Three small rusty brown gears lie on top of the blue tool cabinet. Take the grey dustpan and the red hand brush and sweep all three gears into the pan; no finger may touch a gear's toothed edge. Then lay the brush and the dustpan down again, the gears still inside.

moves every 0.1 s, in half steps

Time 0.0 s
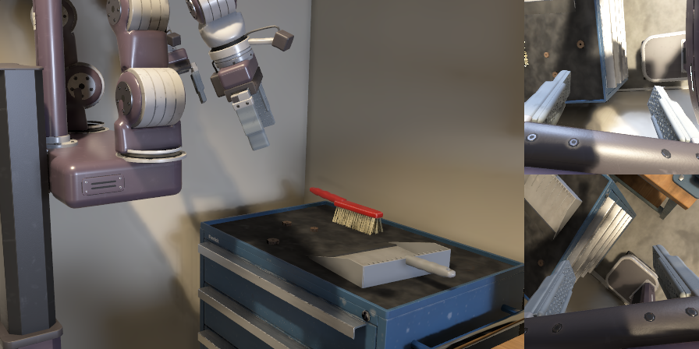C512 R502537496537591517490522403094e443445529 L454537605536592482410529467094e380446593

hold
R500504500 L500504500
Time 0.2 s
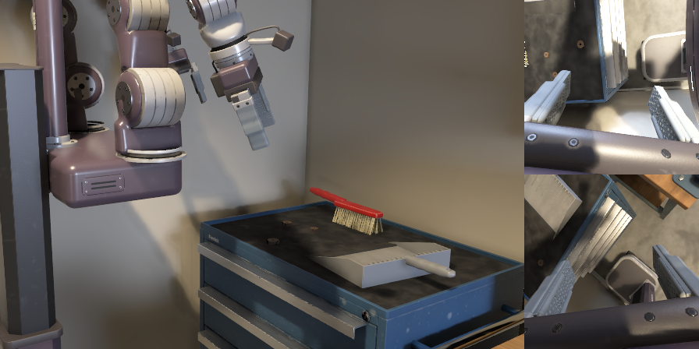C512 R502537496537591517490522403094e443445529 L454537605536592482410529467094e380446593

R500516500e500516500 L500516500e500516500
R501532503e499534502 L499532502e498534499
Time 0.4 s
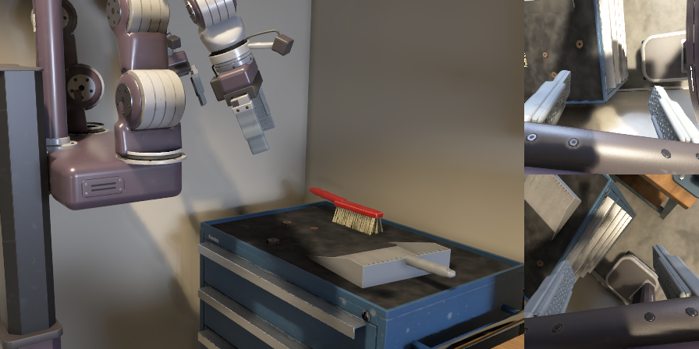C512 R502540496537591517490522403094e444446529 L454540605536592482410528467094e381447593

R501544503e500544500 L501546503e502544501
R500550500e503542495 L501552503e508542503
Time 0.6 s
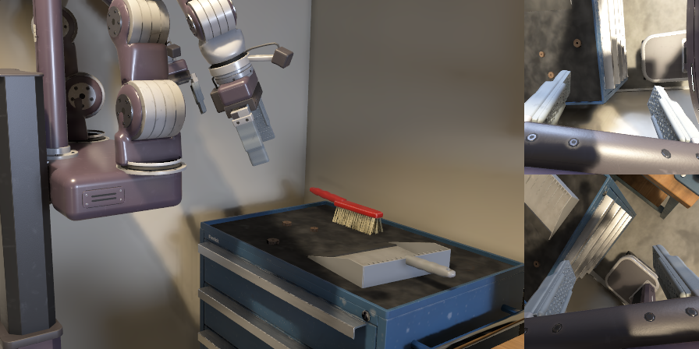C512 R502545496537591517490522403094e444451529 L454545605536592482410528467094e381452593

R500550500e505542496 L502550501e506542502
R500544500e500544500 L500544500e500544500
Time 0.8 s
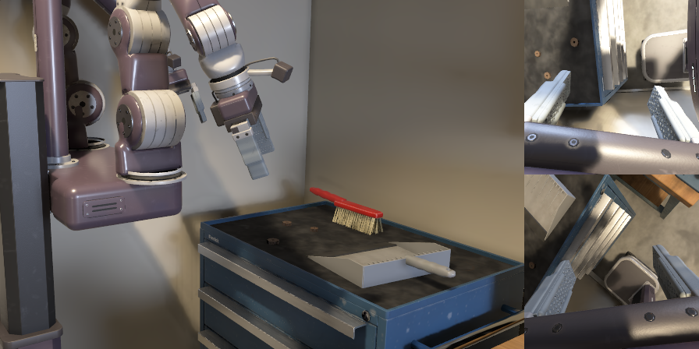C512 R502550496537591517490522403094e444455528 L454550605536592482410529467094e382456594

R499540502e499544502 L500540500e498544499
R499540502e499542502 L499540502e498544499
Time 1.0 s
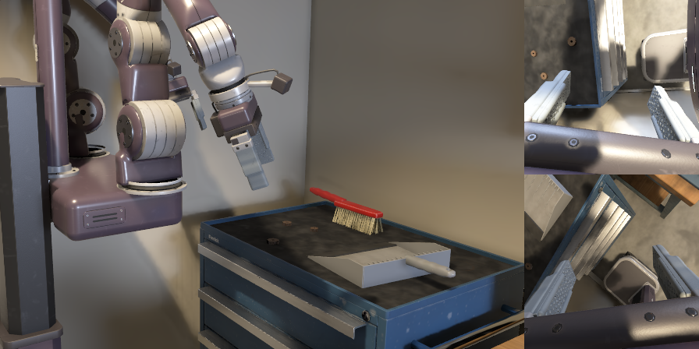C512 R502554496537591517490522403094e444460528 L454555605536592482410528467094e381461594

R499542502e500542500 L499542502e500542500
R502540501e500544500 L499540502e498542499
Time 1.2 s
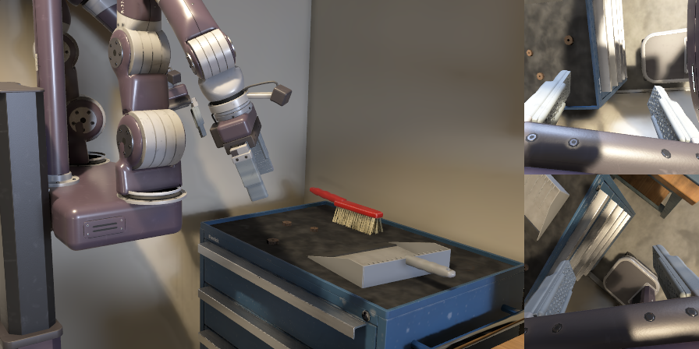C512 R502559496537591517490522403094e444464528 L454559605536592482410529467094e382465594

R502530501e494544506 L502530501e492544497
R500516500e493530507 L500516500e491532496
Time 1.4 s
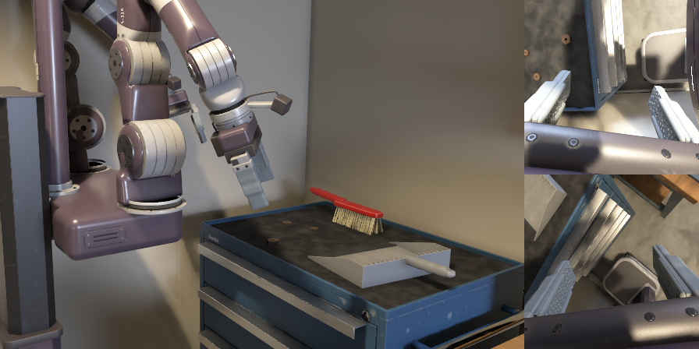C512 R502562496537591517490522403094e444469529 L454562605536592482410528467094e381470593

hold
R499498502 L499500502
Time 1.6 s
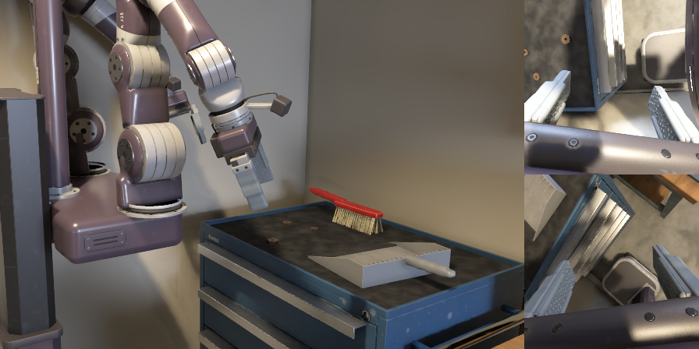C512 R502562496537591517490522403094e443471529 L454562605536592482410529467094e380472593

hold
hold
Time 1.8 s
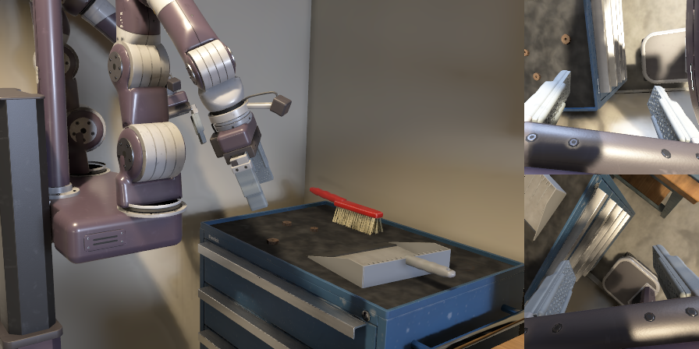C512 R502562496537591517490522403094e443471529 L454562605536592482410529467094e380471593

R525500502498498496500 L518494512504510498500
R553496503497496493497 L539488528509520494500
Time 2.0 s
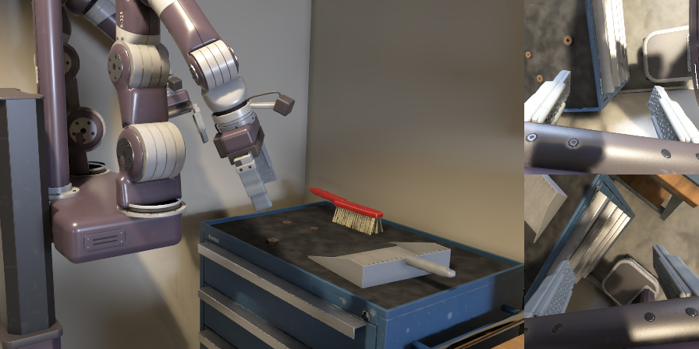C512 R505562496539591516491521403094e444470529 L456561607536592482409530472094e382471594

R582494505496494488500 L563482543514532490500
R604494508495492482500 L580480554519540486500
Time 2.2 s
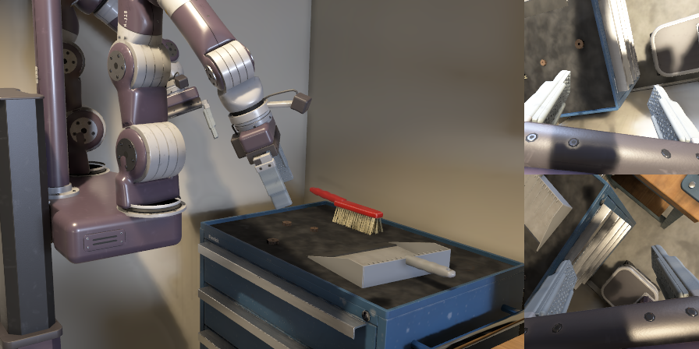C512 R514561497542589516495520402091e446470525 L463559611537591482407535485094e387470596

R614494514493492481500 L589484562520546484500
R616494523493494481495 L592488564523550484500
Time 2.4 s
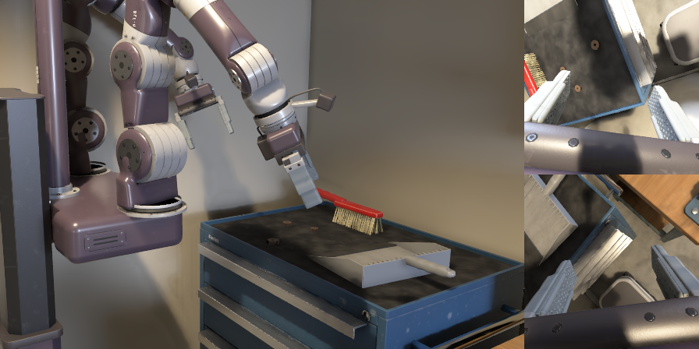C512 R526561498547587515499518402086e451470521 L472558618539590482408540504094e395470599

R613496535496494481500 L592494567524552482500
R607498545496496481497 L591498566526554481500
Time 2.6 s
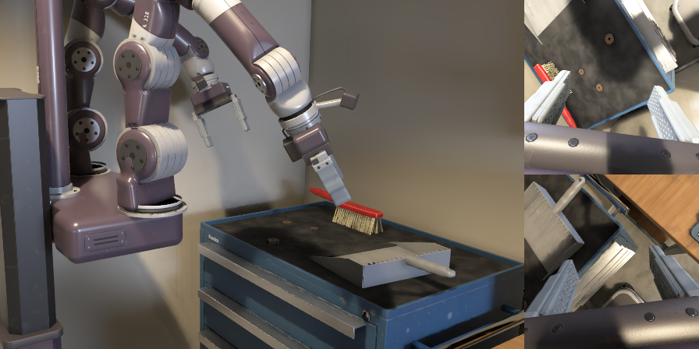C512 R538561502552584515502517401083e457471518 L482557625541590482414544525094e404471604

R604500553496498481500 L589504565527554480500
R600500560498498482500 L587510564527554480500
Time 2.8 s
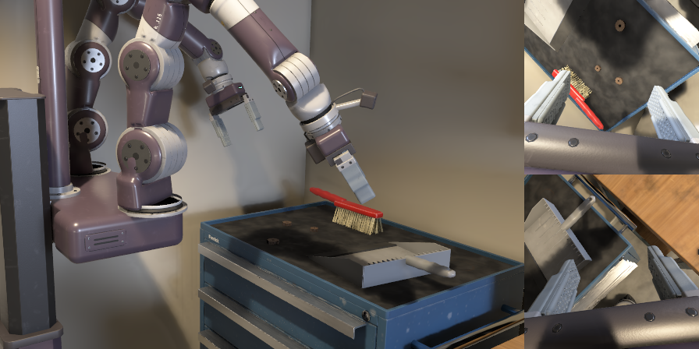C512 R548561507556581514503515401083e462472517 L491558631543589482424546546094e412473609

R596502565498500482500 L585516564529554481500
R591504569496504483495 L581520562529556481497
